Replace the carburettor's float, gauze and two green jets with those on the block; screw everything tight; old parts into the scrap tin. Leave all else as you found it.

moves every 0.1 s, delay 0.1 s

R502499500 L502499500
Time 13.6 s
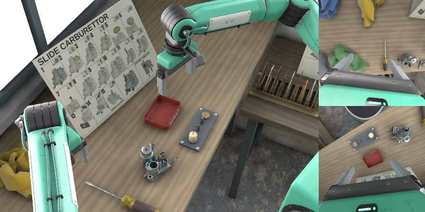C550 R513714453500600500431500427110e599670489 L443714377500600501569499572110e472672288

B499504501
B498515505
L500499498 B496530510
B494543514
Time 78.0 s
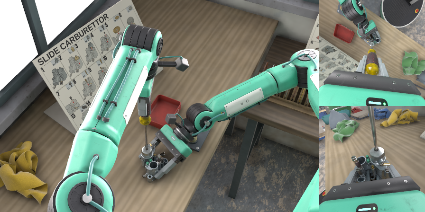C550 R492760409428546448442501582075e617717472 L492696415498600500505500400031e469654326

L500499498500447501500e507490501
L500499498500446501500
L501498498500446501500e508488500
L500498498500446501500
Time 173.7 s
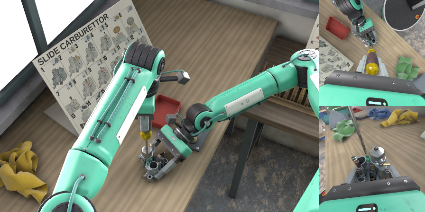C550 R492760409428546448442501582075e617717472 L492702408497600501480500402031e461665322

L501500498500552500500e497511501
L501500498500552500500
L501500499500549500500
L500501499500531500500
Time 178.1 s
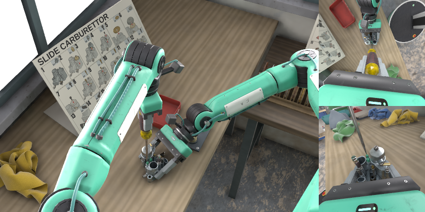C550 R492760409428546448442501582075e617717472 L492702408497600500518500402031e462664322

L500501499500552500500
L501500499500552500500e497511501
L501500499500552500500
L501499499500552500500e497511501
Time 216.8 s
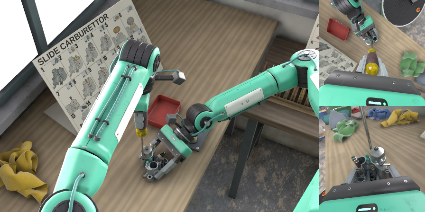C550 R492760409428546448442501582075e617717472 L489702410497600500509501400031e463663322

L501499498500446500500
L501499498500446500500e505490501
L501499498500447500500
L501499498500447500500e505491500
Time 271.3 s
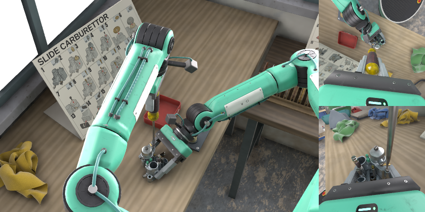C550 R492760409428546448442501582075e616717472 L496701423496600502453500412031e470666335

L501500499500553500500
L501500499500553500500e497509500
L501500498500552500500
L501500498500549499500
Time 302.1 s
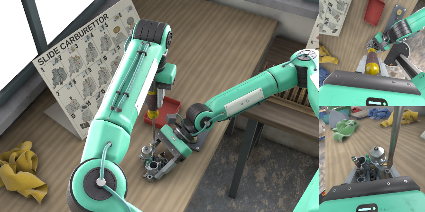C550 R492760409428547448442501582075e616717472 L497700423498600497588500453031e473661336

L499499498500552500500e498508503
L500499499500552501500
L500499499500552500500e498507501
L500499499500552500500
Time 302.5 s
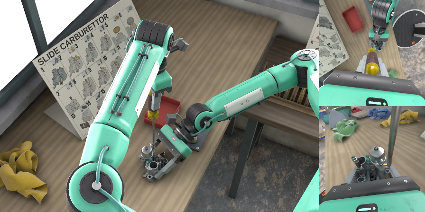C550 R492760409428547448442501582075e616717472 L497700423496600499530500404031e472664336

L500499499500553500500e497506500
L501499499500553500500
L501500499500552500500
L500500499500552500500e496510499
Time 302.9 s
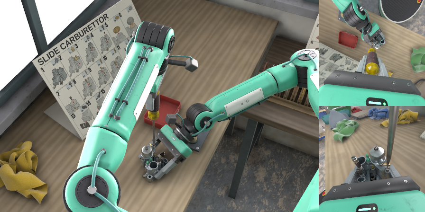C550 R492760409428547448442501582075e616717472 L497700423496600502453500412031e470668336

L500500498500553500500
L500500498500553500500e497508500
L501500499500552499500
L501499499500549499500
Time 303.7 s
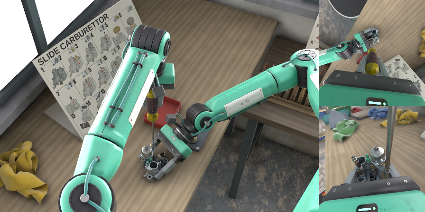C550 R492760409428546448442501582075e616717472 L497701423500600504400500498031e468673336

L504499500
hold
L500501498e500499500
hold
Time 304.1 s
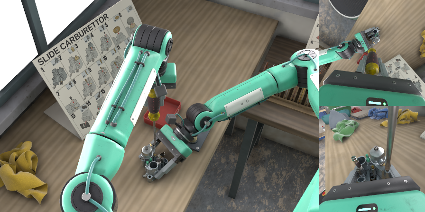C550 R492760409428546448442501582075e616717472 L498701424500600505400500498031e469672336

L498502498
L499502498
hold
hold
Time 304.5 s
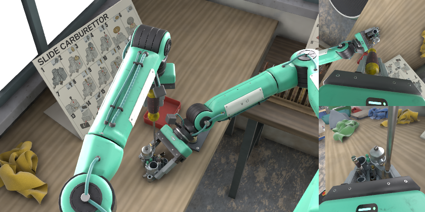C550 R492760409428547448442501582075e616717472 L497701423501600505400501498031e468672336

L500500498
L501498499
hold
L500498498
L499499498
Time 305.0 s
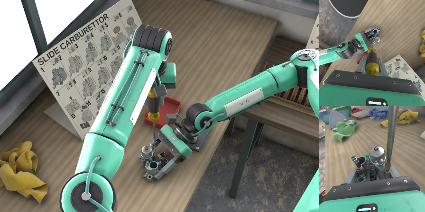C550 R492760409428546448442501582075e616717472 L497701424500600504400500498031e469672336

L499500498500501500500
L499500498
L498500497
L497500497
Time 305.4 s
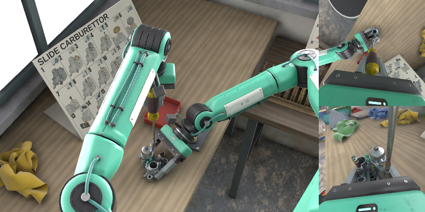C550 R492760409428547448442501582075e616717472 L497701423500600505400501499031e468672336

hold
L500500498
L501500499
L501500499
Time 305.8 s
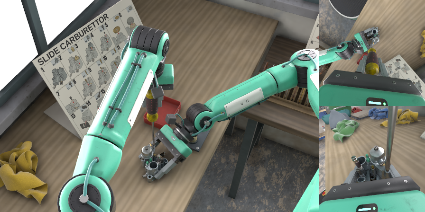C550 R492760409428546448442501582075e616717472 L497701423501600505400501499031e468673336

hold
hold
L500499498501477500500
L500499498501455500500e502494500
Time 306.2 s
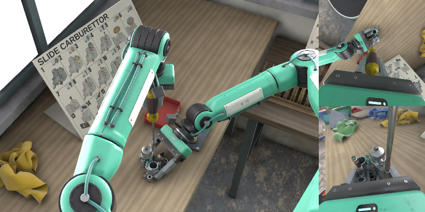C550 R492760409428546448442501582075e616717472 L497701423500600505401501485031e468673336

L500499498500447501500
L500499499500447500500
L500499499500447500500e504493502
L500499498500447501500
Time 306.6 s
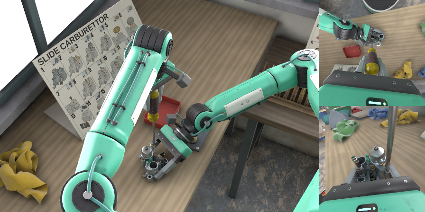C550 R492760409428546448442501582075e616717472 L496701423497600502441500419031e470669336

L501499498501446501500
L500499498501446500500e504494502
L500499498501447500500
L500499498501447500500e504493501
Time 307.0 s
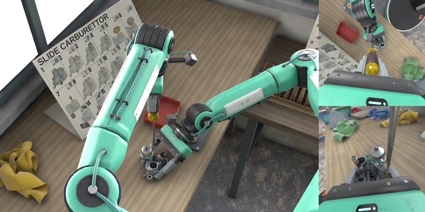C550 R492760409428546448442501582075e616717472 L496701423496600499518500402031e471666336

L501499499501446501500
L501499499501446501500
L501499499501446501500e503494500
L500499498501446500500
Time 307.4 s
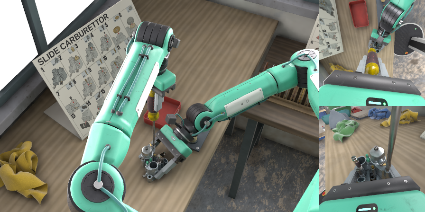C550 R492760409428546448442501582075e616717472 L497701423497600496584500445031e473663337

L500499498501447500500e501495498
L500498498501451500500
L500495499501473501500
L500493499501499501500
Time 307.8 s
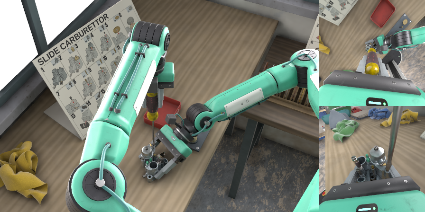C550 R492760409428546448442501582075e616717472 L497701423500600496600500506031e473661336

L500494498500525501500e502500502
L500497498500543500500e500504503
L500498499500551500500
L499499499499552500500e499508503
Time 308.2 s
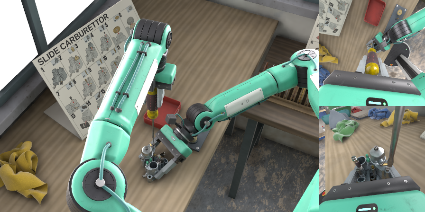C550 R492760409428546448442501582075e616717472 L497700423498600497589501454031e473662336

L500499498499553500500
L500499499500552500500e498507501
L500499499500552500500
L500499499500552500500e497507500
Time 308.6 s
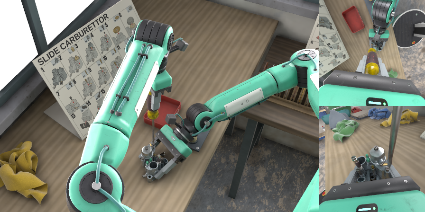C550 R492760409428546448442501582075e616717472 L496700423496600499529500404031e472665336

L500499499500552500500
L500499499500553500500
L500500499500553500500e496508498
L501500498500552500500
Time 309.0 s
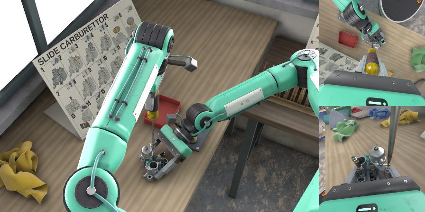C550 R492760409428546448442501582075e616717472 L496700423496600502453500412031e470668336

L501500498500552500500
L501500499500553500500e497509500
L500500499500553499500
L501500498500549499500
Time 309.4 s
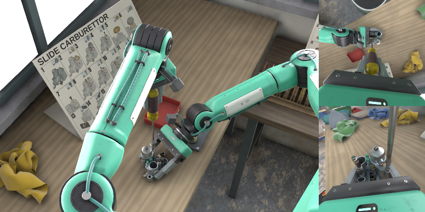C550 R492760409428546448442501582075e616717472 L496700423499600505404500472031e469671336

L501500498500530500500e500504502
L501500499500511501500
L501500499
L502500499
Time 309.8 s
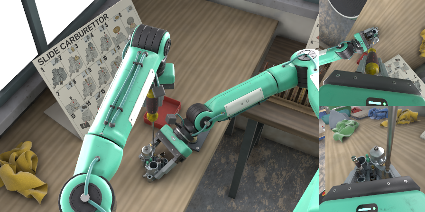C550 R492760409428546448442501582075e616717472 L497701423500600504400500499031e468672336

L503500499
L503500500
L501501499
L499501498
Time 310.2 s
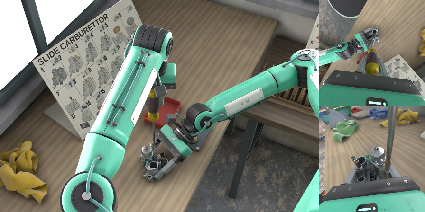C550 R492760409428546448442501582075e616717472 L497701424499600504400499499031e469672337

L499500498
hold
hold
L500499498501478500500
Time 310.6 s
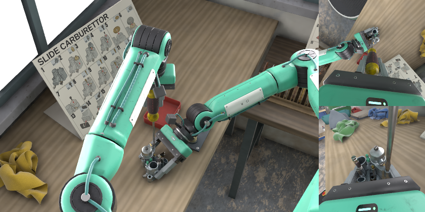C550 R492760409428546448442501582075e616717472 L497701424500600504400500499031e469673336

L499499498501457500500e501496499
L499499498501449500500
L500499498500449500500e503493500
L500499499500449500500
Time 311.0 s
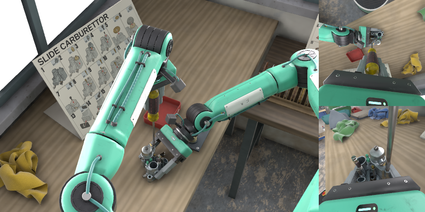C550 R492760409428546448442501582075e616717472 L497701423497600504425500434031e469670336

L500499498500448500500
L500499498501448500500e504494502
L500499498501449500500
L500499498501449500500
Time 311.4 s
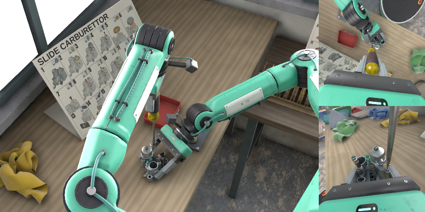C550 R492760409428546448442501582075e616717472 L496701423496600500492500400031e471667336

L501499499501448500500e504494502
L501499499501448500500
L501499499501449500500e504494502
L500499498501449500500
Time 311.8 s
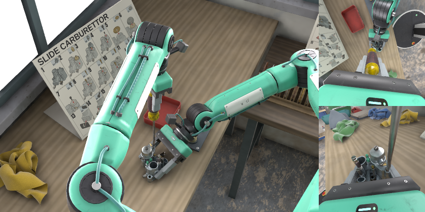C550 R492760409428546448442501582075e616717472 L497701423497600497564500423031e472664337

L500499498501448500500
L500499498501448501500e502494499
L501499499501449501500
L501499499501448501500e502494499
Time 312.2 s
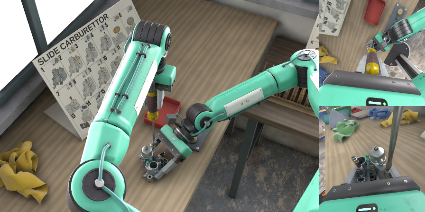C550 R492760409428546448442501582075e616717472 L497701423500600495600500490031e473662336

L500499499501448500500
L500499499501448500500e501493497
L500499499501449500500
L501499499501449501500e502492496
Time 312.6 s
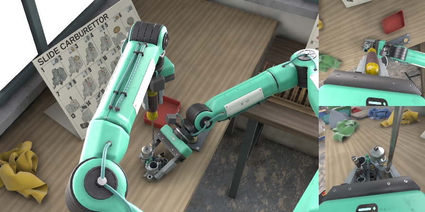C550 R492760409428546448442501582075e616717472 L497701423503600497578500563031e473659335

L501499498501452500500
L500499498501470500500
L500499499500489500500
hold
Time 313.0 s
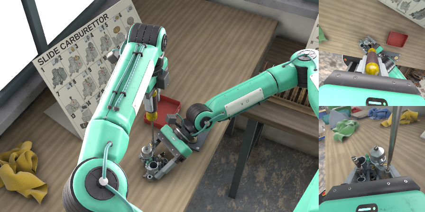C550 R492760409428546448442501582075e616717472 L497701423504600498541500591031e474656334

hold
R500499499501500500525 L500493498
L500487498
L500477497
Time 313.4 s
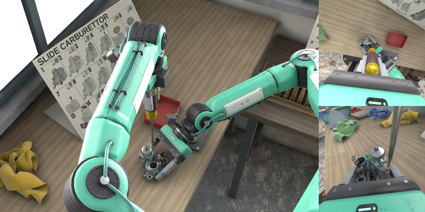C550 R492760409428547449442501582100e616717472 L497699423504600498541500591031e474656334

R502497499 L499472493e505487497
R506487502 L494476477e493487481
R511474506 L487485459e479491465
R514463508500500500500 L483490448e473496456
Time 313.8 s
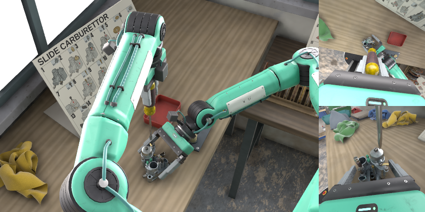C550 R494755411428547449442501582100e620714472 L494690414504600499541500591031e471650325

R515456509 L483491446e475498454
R512451506 L483493447e478499453
R506450503501500499500 L483494447e480501453
R499459500504499495500 L483493446e482502452
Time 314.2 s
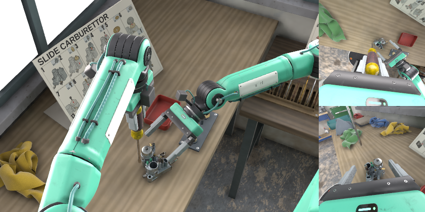C550 R499734414428547449443501582100e626706473 L487687392504600499541500591031e461649304

R496471498508498490500 L483493446e485503452
R494484498511497487500 L483493446e488505451
R494494499511498486500 L483493447e490507452
R495500498511498486500 L483493449e493507453
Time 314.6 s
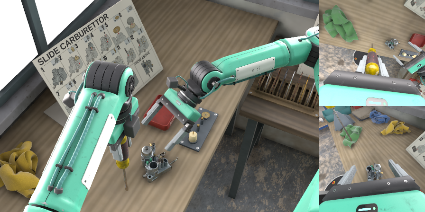C550 R497727414440566455440500580100e617695474 L479685369504600499541500591031e455651282

R496502499512498487500 L485493452e495508456
R496504499512498486500 L489495461e497508465
R496504499512498486500 L492496471e498507476
R496505500512498486500 L495497484e499504488
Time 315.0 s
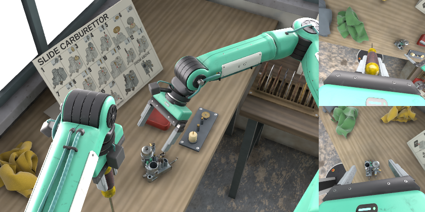C550 R495728414457584466437499578100e603686472 L474683352504600499541500591031e454654266

R496505501511498486500 Le500501497
R497505500511498486500 L501499500
R497504500512497486500
R497504500512497487500
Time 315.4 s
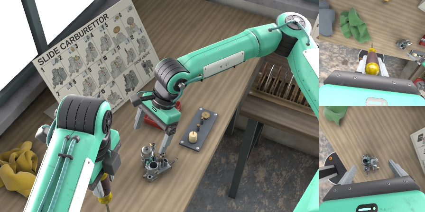C550 R493731414477595480434500575100e589679467 L473683351504600498541500591031e454654265

R497504500512498487500
R497506500511498487500
R497508500510498488500
R498515500507499492500
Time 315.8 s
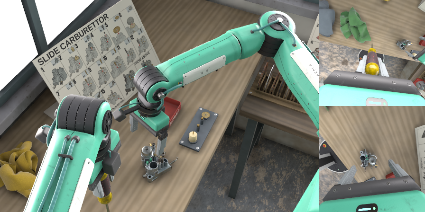C550 R491734414496600496432501573100e576674460 L473683351504600498541500591031e454654265

R500518500504500496500
R502513501
hold
hold
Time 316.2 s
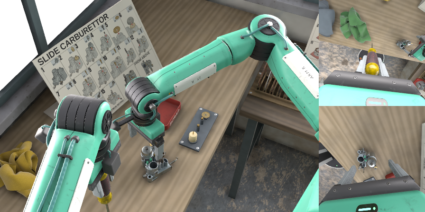C550 R491739414500600499432501573100e573675459 L473683351504600498541500591031e454654265

R501499499
hold
hold
L502499500
R502499501 L502499501
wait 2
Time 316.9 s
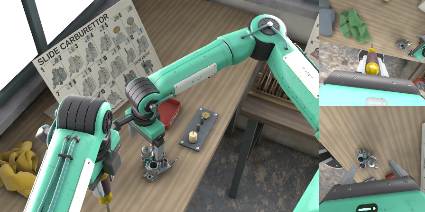C550 R491739415500600499432500573100e573675459 L473683352504600498541500591031e454654265

hold
R501502499500499500460
R501505500500499500460
R501507500501500500460
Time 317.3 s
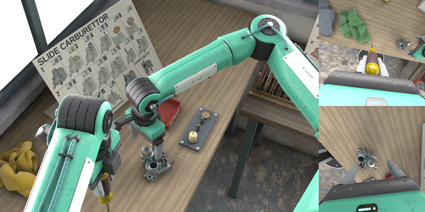C550 R491741415500600499431501572070e573676459 L473683352504600498541500591031e454654265

R502506500501500500476
R502506499e498500499
R501506500
R501505500
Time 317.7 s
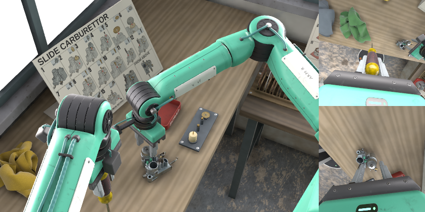C550 R491744415500600500431500572046e573676459 L473683352504600498541500591031e454654265

R501505500
hold
R501500499
hold
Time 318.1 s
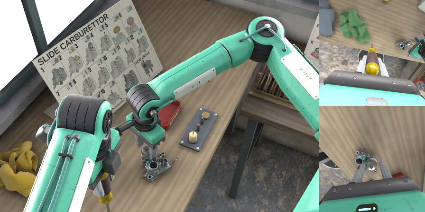C550 R491745415500600500431500572046e573677459 L473683352504600498541500591031e454654265

hold
R501499500500500500496
hold
R501500500500500500496
R501500500500500500496
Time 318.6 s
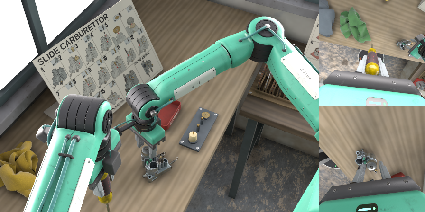C550 R491745415500600500431500572041e572677459 L473683352504600498541500591031e454654265

R501499500500500500496
R501499499500500500496
R501499499500500500496
R501499500500500500496
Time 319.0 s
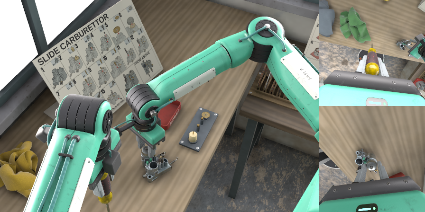C550 R491745415500600500431500572033e572677459 L473683352504600498541500591031e454654265

R501499500500500500496
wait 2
R501499500500500501496
hold
R502499500500500500500
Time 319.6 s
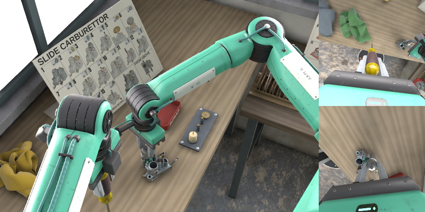C550 R491745415500600500431500572031e573677459 L473683352504600498541500591031e454654265

hold
hold
R501497500500500500505
R501495500
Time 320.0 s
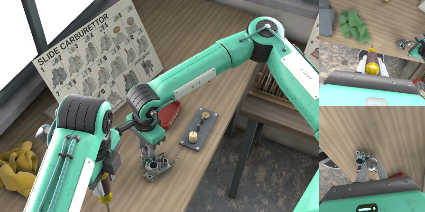C550 R491745415500600500431500572031e573677459 L473683352504600498541500591031e454654265

R501495500
R501494500
R501489499
R501484499
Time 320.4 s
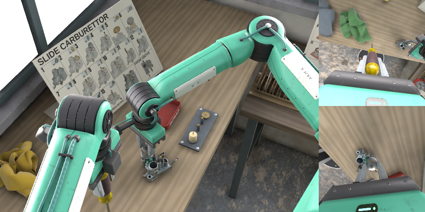C550 R491743415500600500431500572031e573676459 L473683352504600498541500591031e454654265

R501480500
R501481500
R501488500
hold
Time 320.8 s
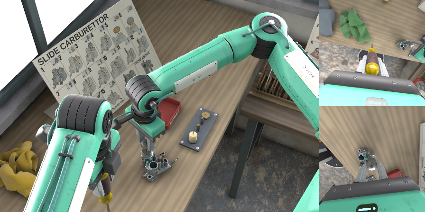C550 R491736415500600500431500572031e574673459 L473683352504600498541500591031e454654265

hold
hold
R487499504
R472499509
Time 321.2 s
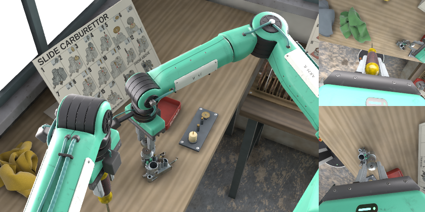C550 R489735415500600500431500572031e572673458 L473683352504600498541500591031e454654265

R459499512
R455502514 L501499500500500499500
R463516512
R476532509
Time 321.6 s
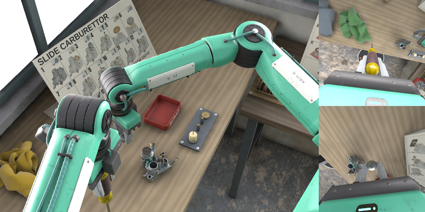C550 R471738421501600499431501572031e560677451 L473683352505600498541500591031e454654265

R489543505e486521494
R497545501
R501537500
R502528500
